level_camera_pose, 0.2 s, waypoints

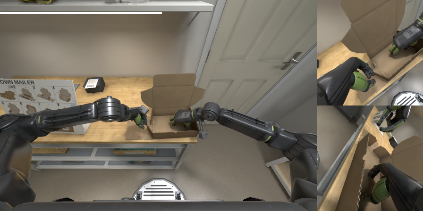R 124 544 335, 5 98 21, -97 -1 26, 52, tips 15 13 125, 23 79 125, 6 80 125, -10 41 66, -22 39 59. L -77 451 278, 23 96 -17, -16 -13 -98, 7, tips 15 -36 125, 23 -58 125, 6 -57 125, -10 -40 66, -21 -39 60. Base. Head 0 48. Camera 1423, 0 74 67, 100 0 0
R531636334505598521403499526052t500500500i500500500m500500500r500500500l500500500 L481613320523596483484487402007t500500500i500500500m500500500r500500500l500500500 B500500500 E500500

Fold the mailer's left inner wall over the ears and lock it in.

R531640334506598521403500526054i501505501r500500499 L481613319523596483484487402007i500501499m500499499l501500500 E499498
